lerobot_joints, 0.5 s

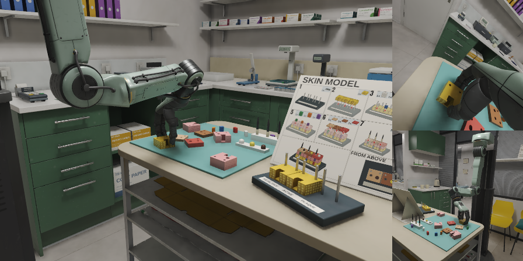R joints 7 -1 99 36 -92 -79, 463 79 40, 0 -1 -100, 26 97 -1, 55, tips 19 18 149, 31 92 150, 8 92 150, -13 48 80. Torso joints 813. Base. Camera -218 -681 347, 71 65 -27, 67 -74 1
{"j1.pos": 6.7, "j2.pos": -1.1, "j3.pos": 99.1, "j4.pos": 36.2, "j5.pos": -91.6, "j6.pos": -78.7, "grip.pos": 48, "thumb_x.pos": 19.4, "thumb_y.pos": 17.9, "thumb_z.pos": 148.9, "index_x.pos": 30.7, "index_y.pos": 92.0, "index_z.pos": 150.2, "middle_x.pos": 8.2, "middle_y.pos": 91.6, "middle_z.pos": 150.2, "ring_x.pos": -13.4, "ring_y.pos": 48.2, "ring_z.pos": 79.8, "t1.pos": 812.5, "forward.pos": 0.0, "left.pos": 0.0, "turn_left.pos": 0.0}

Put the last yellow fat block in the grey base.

{"j1.pos": 7.4, "j2.pos": -1.1, "j3.pos": 100.7, "j4.pos": 36.3, "j5.pos": -92.9, "j6.pos": -78.0, "grip.pos": 31, "thumb_x.pos": 20.4, "thumb_y.pos": 38.4, "thumb_z.pos": 145.0, "index_x.pos": 29.8, "index_y.pos": 80.8, "index_z.pos": 148.2, "middle_x.pos": 8.2, "middle_y.pos": 80.8, "middle_z.pos": 147.0, "ring_x.pos": -13.4, "ring_y.pos": 48.2, "ring_z.pos": 75.9, "t1.pos": 812.6, "forward.pos": 0.0, "left.pos": 0.0, "turn_left.pos": 0.0}
